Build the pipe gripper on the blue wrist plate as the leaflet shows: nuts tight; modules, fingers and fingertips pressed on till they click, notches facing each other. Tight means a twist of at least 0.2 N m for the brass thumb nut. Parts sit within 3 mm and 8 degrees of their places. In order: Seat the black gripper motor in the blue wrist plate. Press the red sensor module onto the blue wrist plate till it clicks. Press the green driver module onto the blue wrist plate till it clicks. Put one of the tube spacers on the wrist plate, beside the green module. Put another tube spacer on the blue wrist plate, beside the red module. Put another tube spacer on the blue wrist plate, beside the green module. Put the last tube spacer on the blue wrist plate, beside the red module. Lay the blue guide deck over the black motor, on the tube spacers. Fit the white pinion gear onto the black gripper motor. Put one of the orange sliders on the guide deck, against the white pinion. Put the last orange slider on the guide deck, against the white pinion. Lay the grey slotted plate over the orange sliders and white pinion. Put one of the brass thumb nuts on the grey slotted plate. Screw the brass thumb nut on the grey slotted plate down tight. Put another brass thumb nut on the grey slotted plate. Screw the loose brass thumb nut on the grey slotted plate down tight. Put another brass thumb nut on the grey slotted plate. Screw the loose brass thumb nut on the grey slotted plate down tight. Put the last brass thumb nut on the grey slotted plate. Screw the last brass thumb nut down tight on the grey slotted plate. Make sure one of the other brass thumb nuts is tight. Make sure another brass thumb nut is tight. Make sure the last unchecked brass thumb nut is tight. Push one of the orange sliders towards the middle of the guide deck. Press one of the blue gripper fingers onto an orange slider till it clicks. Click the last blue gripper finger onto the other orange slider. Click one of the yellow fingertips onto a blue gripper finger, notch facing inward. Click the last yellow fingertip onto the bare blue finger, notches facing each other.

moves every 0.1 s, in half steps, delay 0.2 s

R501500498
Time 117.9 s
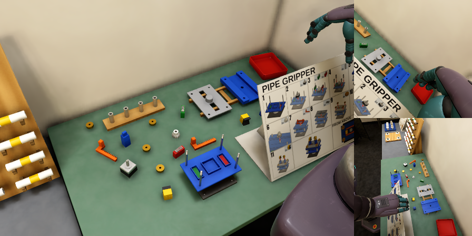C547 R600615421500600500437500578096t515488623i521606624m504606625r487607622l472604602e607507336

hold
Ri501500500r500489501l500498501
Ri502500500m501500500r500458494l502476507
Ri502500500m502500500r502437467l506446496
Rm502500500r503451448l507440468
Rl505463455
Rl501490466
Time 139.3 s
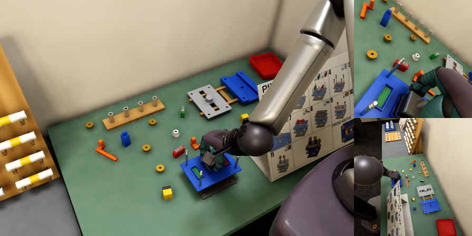C547 R526682379499600498450501587030t515521624i524566626m506566625r490543556l478542551e588569403

R501514498
R501498498
hold
hold
hold
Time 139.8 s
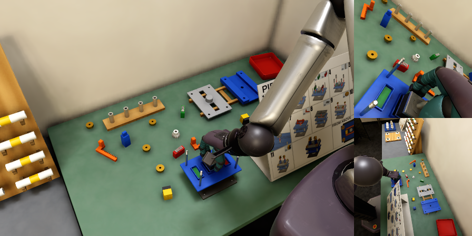C547 R526682379498600498450500587030t515520624i523565625m506566625r490543556l478542551e588570403

hold
hold
R499494497501502498500t503529492i498486496
R496490498502504496500t502526493i499487496m500491497
R495492498t502524494i499488497m500492498
Rt502522494
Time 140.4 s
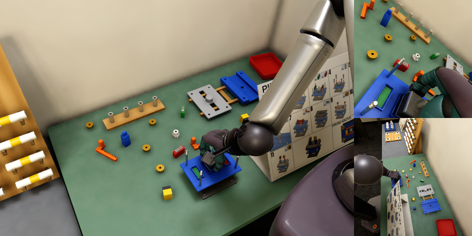C547 R526682379499600498450501587030t515521624i523566626m506566625r490543556l478542551e588569403

Rt502521495i498489497
Rt502520495
hold
Rt502519496
hold
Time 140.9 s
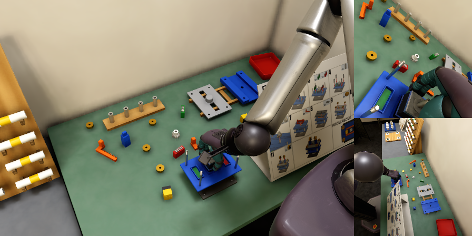C547 R525681379500600499452501587031t515521624i524567626m506567626r490543556l478542551e586568402

Rm499492497
R503498499502500501500i499489497
R503500497507502499500m500492497
R504500495512502499500t502519496
R502502495
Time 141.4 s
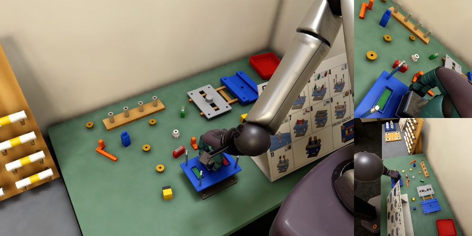C547 R525681379500600499452501588031t515521624i524566626m506567626r490543556l478542551e586568402

R502502496
R501506498
R503510499
R503512499
R503514499
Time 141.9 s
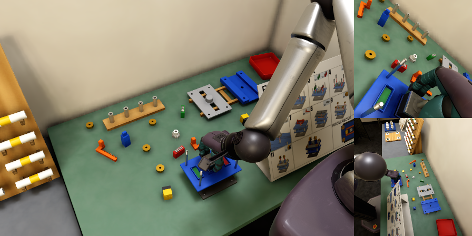C547 R526682379501600504452497588031t515521624i524566626m507567626r490543556l478542551e583571403

R501498498500500500500
hold
Ri498491497m499494499
hold
hold
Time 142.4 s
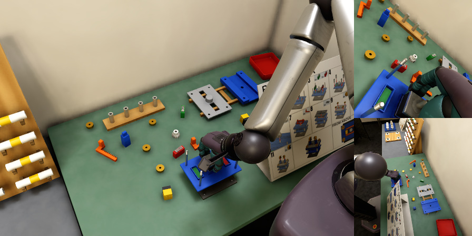C547 R526683379501600504452496588031t515520625i524566626m507566625r490543556l478542551e582571403

R503498499
R503498499498500499500
R503496499494500499500
R503496499491500500500
R503496499491500500500
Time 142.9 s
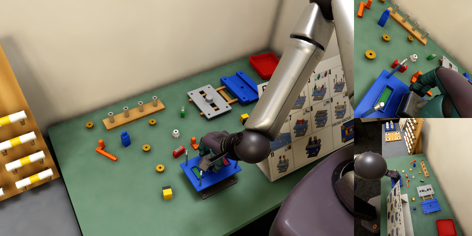C547 R526682379501600504452497588031t515521624i524566626m506567626r490543556l478542551e582571403

R501498498
R500502500
R500506500
R501508498
R501510498
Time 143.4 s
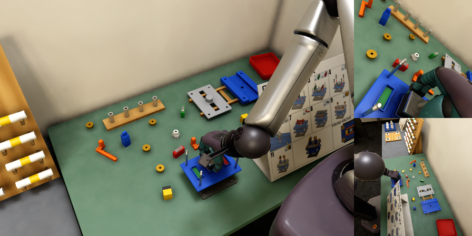C547 R526682379501600500452501588031t515521625i524566626m506566626r490543556l478542551e584569403

R501498498
hold
hold
hold
hold
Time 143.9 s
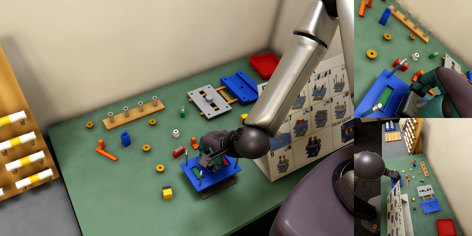C547 R526683379501600500452501588031t515520625i523566625m506566625r490543556l478542551e584569403

hold
hold
hold
R501502498
Rt500519495
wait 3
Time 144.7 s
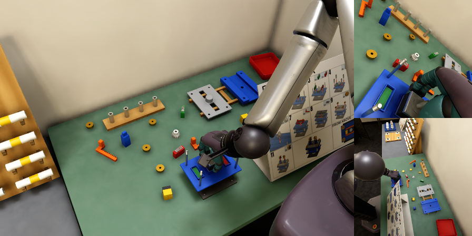C547 R526682379501600500452501588031t515520625i523566625m506566625r490543556l478542551e584569403

R503498499
hold
R502498496
R500496496
R499496497
R501498498
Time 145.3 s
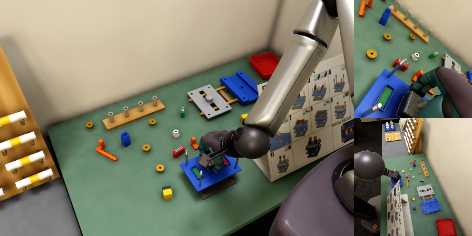C547 R526682379501600500452501588031t515520624i523566626m506566625r490543556l478542551e584569402

R501502498
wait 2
R502504501
R500502500
R501498503
hold
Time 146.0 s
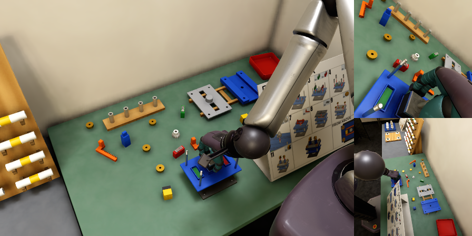C547 R526682379501600500452500588031t514521624i523566625m506567626r490543556l478542551e583569402

hold
R504496502
R504498502
R504500500
R503502497m500492497
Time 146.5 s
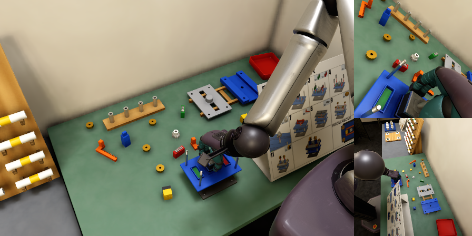C547 R525682379501600500452501588031t514521624i523566625m506567626r490543556l478542551e584568402

hold
R502504496
hold
R501502498
R504498495
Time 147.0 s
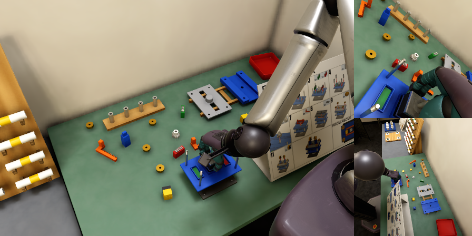C547 R526682379501600500452501588031t514521624i524566625m506567625r490543556l478542551e584569402

hold
R502498495
R502496495
hold
R500498496
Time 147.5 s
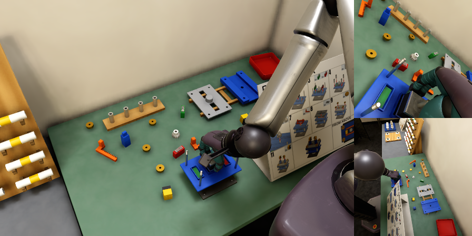C547 R526682379501600500452501588031t514521624i524566625m506567625r490543556l478542551e584569402

R501500498
R501502498
R501504498
hold
R502504501
R502502501t503519496
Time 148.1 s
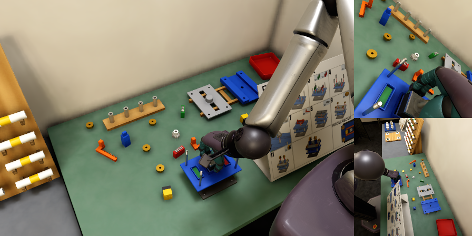C547 R526682379500600500452501588031t514521624i523566625m506567626r490543556l478542551e583569402

R501498498
R500498496
R499498497
R496496498
R498498499
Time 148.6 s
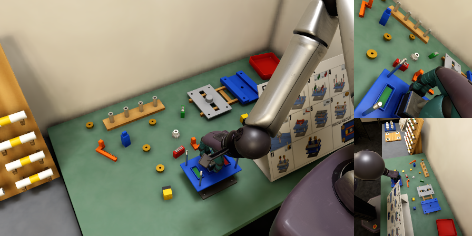C547 R526682379501600500452501588031t514521624i524566625m506567626r490543556l478542551e583569402

R499500497
hold
R502502496
hold
R501504498
R503502499
R500500500
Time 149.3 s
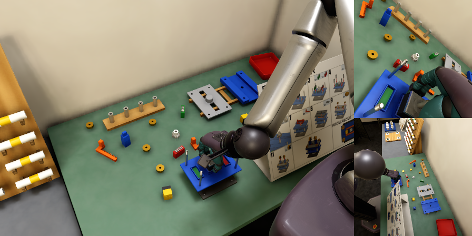C547 R525682379500600500452500588031t515521624i523566625m506567626r490543556l478542551e583569402

R500498500
hold
R499496502
R498496504
R500498504
R501502503
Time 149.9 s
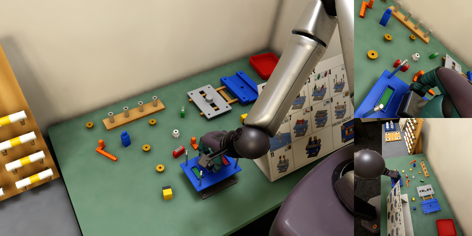C547 R525682379501600500452501588031t515521624i524566625m506567626r490543556l478542551e583568402

hold
R501504498
R501504498
R503504499
R503506499
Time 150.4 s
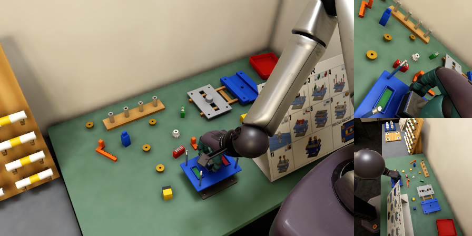C547 R525683379501600499452501588031t515521624i524566625m506567626r490543556l478542551e583568402

hold
hold
hold
R503502499
R503502499498498499500
R503500499
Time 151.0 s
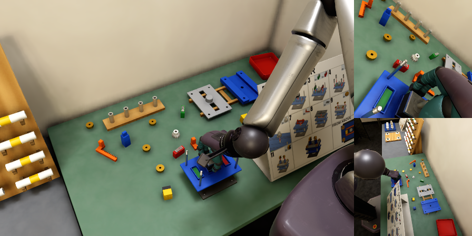C547 R525683379501600500452501588031t515521624i524566625m506566625r490543556l478542551e583569402

R503498497
hold
hold
R501496498
R499498497
